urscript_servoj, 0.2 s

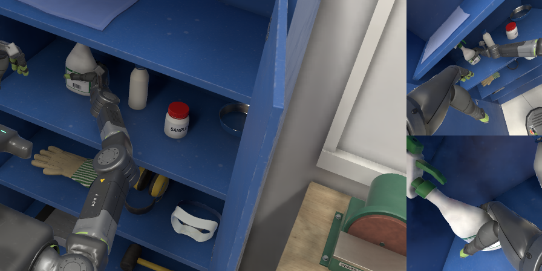R joints 98 -10 -117 32 -130 -2 -29, 725 194 82, 21 96 -17, 98 -21 0, 96, tips 15 -12 123, 21 105 124, 4 106 125, -12 106 122, -28 104 103. L joints 135 39 -68 102 101 -114 66, 335 160 281, 0 0 -100, -100 0 0, 96, tips 15 12 123, 21 -106 124, 4 -106 125, -13 -107 122, -28 -104 102. Torso joints 334. Camera -614 -611 1174, 74 20 -64, 38 -91 15
servoj([1.7080, -0.1746, -2.0434, 0.5623, -2.2621, -0.0348, -0.5058]) # right
rq_move(0) # right
set_thumb([0.015, -0.012, 0.123]) # right
set_index([0.021, 0.105, 0.124]) # right
set_middle([0.004, 0.106, 0.125]) # right
set_ring([-0.012, 0.106, 0.122]) # right
set_little([-0.028, 0.104, 0.103]) # right
servoj([2.3504, 0.6839, -1.1911, 1.7765, 1.7683, -1.9923, 1.1539]) # left
rq_move(0) # left
set_thumb([0.015, 0.012, 0.123]) # left
set_index([0.021, -0.106, 0.124]) # left
set_middle([0.004, -0.106, 0.125]) # left
set_ring([-0.013, -0.107, 0.122]) # left
set_little([-0.028, -0.104, 0.102]) # left
set_torso([0.334])

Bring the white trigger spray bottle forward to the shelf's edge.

rq_move(7) # right
set_thumb([0.015, -0.007, 0.124]) # right
set_index([0.021, 0.101, 0.125]) # right
set_middle([0.004, 0.101, 0.125]) # right
set_ring([-0.013, 0.102, 0.122]) # right
set_little([-0.028, 0.101, 0.104]) # right
